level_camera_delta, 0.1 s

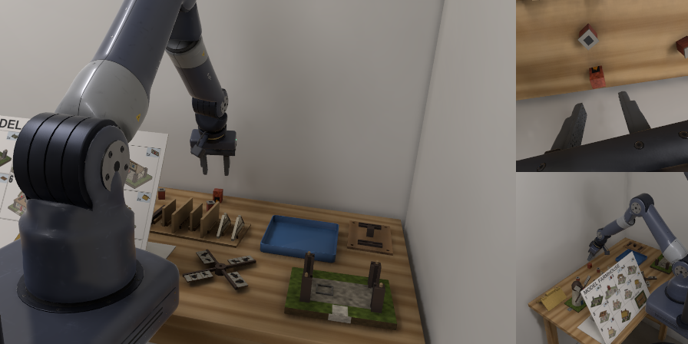R -89 387 1158, 5 90 44, -100 3 5, 46. Base. Camera 1305, 2 32 95, 100 -6 0

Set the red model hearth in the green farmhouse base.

R502516505503508504500 B500500500
